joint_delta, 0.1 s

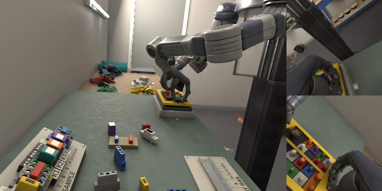R joints 74 38 -115 131 9 -84 48, 355 -117 938, -1 0 -100, 99 16 -1, 18, tips 15 30 124, 24 62 124, 6 65 125, -10 43 56, -22 42 51. L joints 26 73 -96 82 107 -97 -113, 357 86 938, 0 0 -100, 99 16 0, 18, tips 17 -30 124, 24 -61 125, 6 -65 125, -10 -43 56, -22 -41 51. Torso joints 647. Base. Camera 589 899 1179, -9 -96 -28, -99 7 8

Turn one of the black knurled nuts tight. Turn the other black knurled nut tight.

R464425503492387395595503t498499500i499503500m500501500r500499500l500500500 L448511493477489455407503t500503500i499498500m500499500r500500500l500500500 T501 B500500500
